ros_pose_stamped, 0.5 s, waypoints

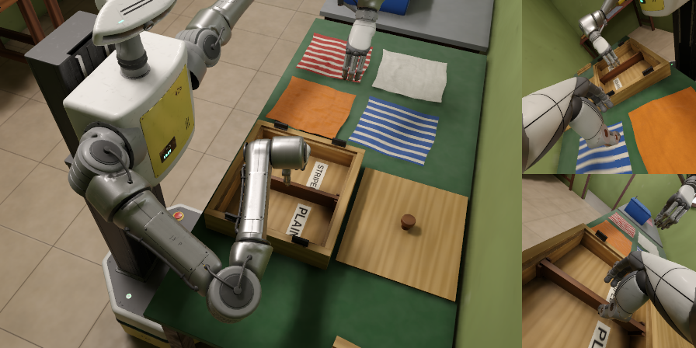R 419 103 103, -1 0 -100, -4 100 0, 46, tips 13 19 134, 25 81 136, 6 81 135, -11 82 131. L 475 474 215, 0 0 -100, -11 99 0, 50, tips 13 -18 134, 25 -84 135, 6 -84 135, -11 -84 131. Base. Camera 624 -666 1064, -23 59 -77, 93 37 1
right_pose: {position: {x: 0.4186, y: 0.1035, z: 0.1033}, orientation: {x: 0.020, y: -1.000, z: 0.001, w: 0.004}}
right_gripper: {position: 0.0459}
right_thumb: {thumb_x: 0.0134, thumb_y: 0.0192, thumb_z: 0.1340}
right_index: {index_x: 0.0250, index_y: 0.0813, index_z: 0.1357}
right_middle: {middle_x: 0.0064, middle_y: 0.0813, middle_z: 0.1353}
right_ring: {ring_x: -0.0114, ring_y: 0.0816, ring_z: 0.1309}
left_pose: {position: {x: 0.4753, y: 0.4735, z: 0.2149}, orientation: {x: -0.053, y: 0.999, z: -0.001, w: 0.001}}
left_gripper: {position: 0.0495}
left_thumb: {thumb_x: 0.0132, thumb_y: -0.0180, thumb_z: 0.1339}
left_index: {index_x: 0.0248, index_y: -0.0839, index_z: 0.1354}
left_middle: {middle_x: 0.0064, middle_y: -0.0837, middle_z: 0.1349}
left_ring: {ring_x: -0.0112, ring_y: -0.0843, ring_z: 0.1313}
base: {forward: 0.0000, left: 0.0000, turn_left: 0.000}

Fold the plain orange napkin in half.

right_pose: {position: {x: 0.4355, y: 0.0588, z: 0.1496}, orientation: {x: -0.009, y: -1.000, z: 0.001, w: 0.002}}
right_gripper: {position: 0.0457}
right_thumb: {thumb_x: 0.0138, thumb_y: 0.0196, thumb_z: 0.1339}
right_index: {index_x: 0.0254, index_y: 0.0816, index_z: 0.1356}
right_middle: {middle_x: 0.0067, middle_y: 0.0815, middle_z: 0.1358}
right_ring: {ring_x: -0.0113, ring_y: 0.0818, ring_z: 0.1308}
left_pose: {position: {x: 0.4753, y: 0.4733, z: 0.2150}, orientation: {x: -0.053, y: 0.999, z: -0.001, w: 0.001}}
left_gripper: {position: 0.0497}
left_thumb: {thumb_x: 0.0136, thumb_y: -0.0180, thumb_z: 0.1337}
left_middle: {middle_x: 0.0064, middle_y: -0.0835, middle_z: 0.1354}
left_ring: {ring_x: -0.0112, ring_y: -0.0841, ring_z: 0.1313}
base: {forward: -0.0002, left: 0.0000, turn_left: 0.000}
